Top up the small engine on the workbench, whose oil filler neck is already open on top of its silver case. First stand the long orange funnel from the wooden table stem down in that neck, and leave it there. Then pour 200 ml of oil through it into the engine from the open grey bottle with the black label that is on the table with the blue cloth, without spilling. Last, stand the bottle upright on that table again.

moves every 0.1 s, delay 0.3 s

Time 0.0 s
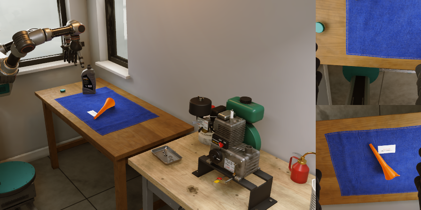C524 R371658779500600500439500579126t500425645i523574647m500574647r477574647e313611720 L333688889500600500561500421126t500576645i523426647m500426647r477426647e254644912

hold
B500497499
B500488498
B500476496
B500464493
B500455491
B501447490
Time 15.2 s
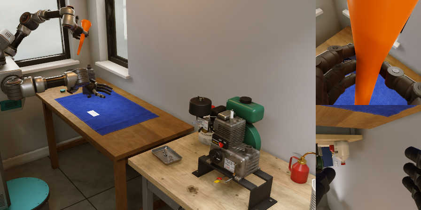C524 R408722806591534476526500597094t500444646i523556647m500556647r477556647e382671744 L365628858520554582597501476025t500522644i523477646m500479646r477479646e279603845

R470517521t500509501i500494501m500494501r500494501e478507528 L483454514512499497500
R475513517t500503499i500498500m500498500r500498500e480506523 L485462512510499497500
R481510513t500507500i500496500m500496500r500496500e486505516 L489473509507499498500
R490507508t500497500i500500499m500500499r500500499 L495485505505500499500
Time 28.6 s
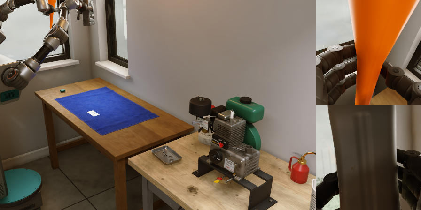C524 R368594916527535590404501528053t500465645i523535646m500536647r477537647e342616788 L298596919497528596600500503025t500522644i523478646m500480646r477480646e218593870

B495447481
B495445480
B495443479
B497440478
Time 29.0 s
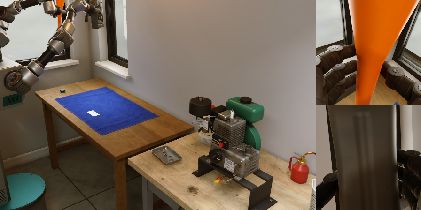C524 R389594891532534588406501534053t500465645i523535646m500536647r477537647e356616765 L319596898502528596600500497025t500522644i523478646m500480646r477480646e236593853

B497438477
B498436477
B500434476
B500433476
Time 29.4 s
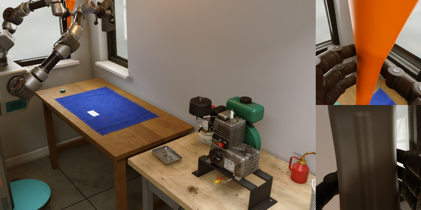C524 R414594861538534586408501540053t500465645i523535646m500536647r477537647e373616737 L344596873509528596600500491025t500522644i523478646m500480646r477480646e259593833

B502432476
B504430475
B504429475
B506428475
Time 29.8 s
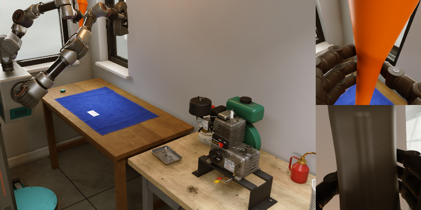C524 R441594825544535583411500546053t500465645i523535646m500536647r477537647e390616705 L372596842516528595599500484025t500522644i523478646m500480646r477480646e284593809

B508427474
B509427474
B511427474
B512427474
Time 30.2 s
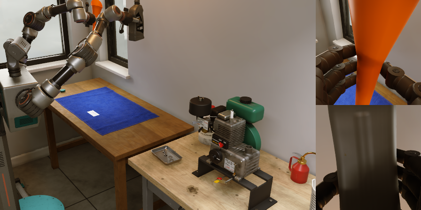C524 R472594781551534579416501554053t500465645i523535646m500536647r477537647e414616662 L405596805524528593597500475025t500522644i523478646m500480646r477480646e318593776

B514427474
B515428474
B516429474
B518430474
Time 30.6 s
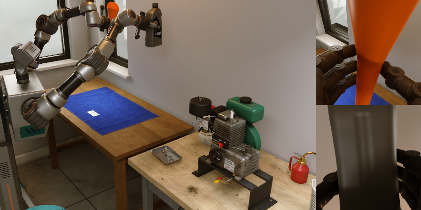C524 R497595746556535575420500560053t500465645i523535646m500536647r477537647e428616636 L432596774531528591595500468025t500522644i523478646m500480646r477480646e339593755

B519430475
B521431475
B522433475
B522435475
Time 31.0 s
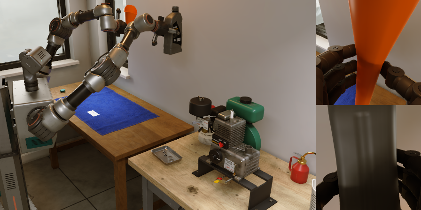C524 R523594704562534570425500566053t500465645i523535646m500536647r477537647e446616600 L461596737538528588592500460025t500522644i523478646m500480646r477480646e367593727

B522437476
B523439477
B525442478
B524444478
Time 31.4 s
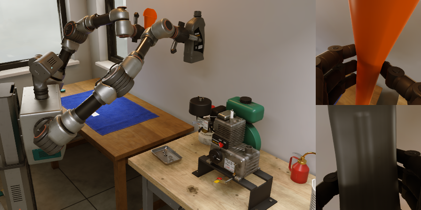C524 R548595664568535565431500572053t500465645i523535646m500536647r477537647e462616567 L488596702545528585588500453025t500522644i523478646m500480646r477480646e394593699

B524445478
B525448479
B524450480
B524453481
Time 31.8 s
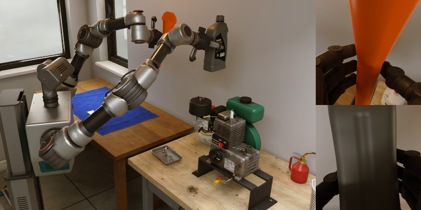C524 R569595628572535560436500577053t500465645i523535646m500536647r477537647e476616537 L512596670551528582585500447025t500522644i523478646m500480646r477480646e418593673

B524456482
B522459483
B522461483
B521464484
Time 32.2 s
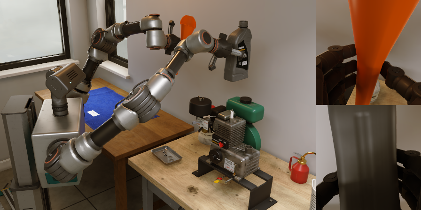C524 R588594592576534555441500581053t500465645i523535646m500536647r477537647e491616505 L535596638556528578581500441025t500522644i523478646m500480646r477480646e443593645

B520467485
B519469487
B518472488
B517475489
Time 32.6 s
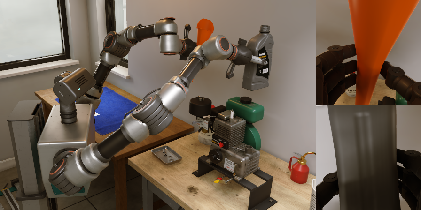C524 R600594569579534551445500584053t500465645i523535646m500536647r477537647e498616489 L548596617560528575578500438025t500522644i523478646m500480646r477480646e455593632

B515477489
B513480491
B511483492
B510486493
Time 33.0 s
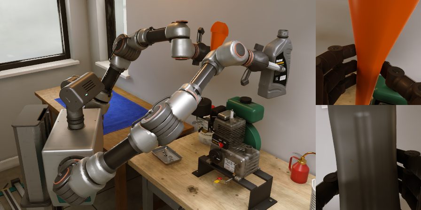C524 R610595549581535548449500586053t500465645i523535646m500536647r477537647e505616474 L560596600563528573576500435025t500522644i523478646m500480646r477480646e468593618

B509488494
B507490496
B505493497
B503496498
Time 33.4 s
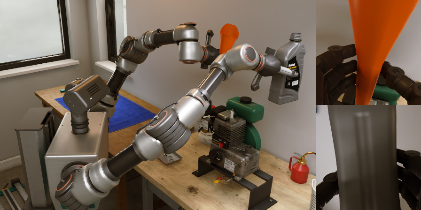C524 R616594536582534546451500587053t500465645i523535646m500536647r477537647e509616463 L567596588565528571574500433025t500522644i523478646m500480646r477480646e475593609

hold
hold
hold
hold
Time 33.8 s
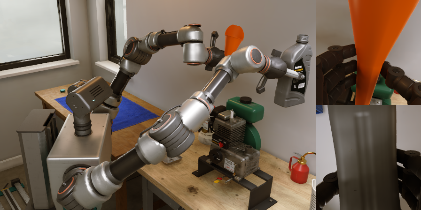C524 R618595531582535545452500588053t500465645i523535646m500536647r477537647e510616459 L571596583565528570573500432025t500522644i523478646m500480646r477480646e479593605

hold
L503507493501500498500
L508515486503501495500
L513524479504501493500
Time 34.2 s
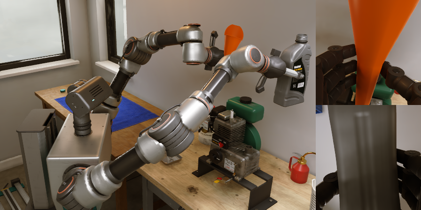C524 R618594532582535545452501588053t500465645i523535646m500536647r477537647e510616459 L571596584565528570573500432025t500522644i523478646m500480646r477480646e479593605

L517531473505501492500
L519534470506502491500
L519534470506502490500
L517535472506502491500
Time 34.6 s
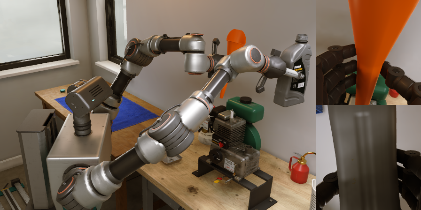C524 R618594531582534545452501588053t500465645i523535646m500536647r477537647e510616459 L574603578568521571573498431025t500522644i523478646m500480646r477480646e482595601

L515537476505502492500
L509541486503501494500
L502545496502501497500
L497547502
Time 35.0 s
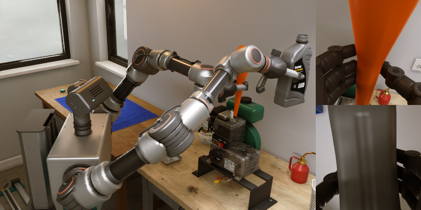C524 R618594531582535545452500588053t500465645i523535646m500536647r477537647e510616459 L584620564571502570570494429025t500522644i523478646m500480646r477480646e493603586

L495545505
L496536505
L497526504
L498513502
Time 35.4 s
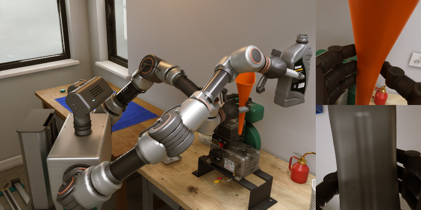C524 R618594531582535545452500588053t500465645i523535646m500536647r477537647e510616459 L585638561572497569569493428025t500522644i523478646m500480646r477480646e498608584

hold
L498499500
hold
hold
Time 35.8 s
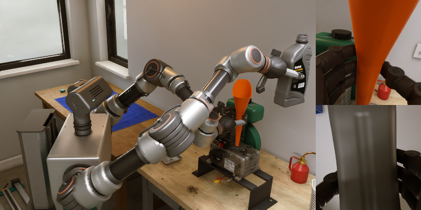C524 R618594531582535545452500588053t500465645i523535646m500536647r477537647e510616459 L585650563572498569569493428025t500522644i523478646m500480646r477480646e501611584

hold
hold
hold
hold
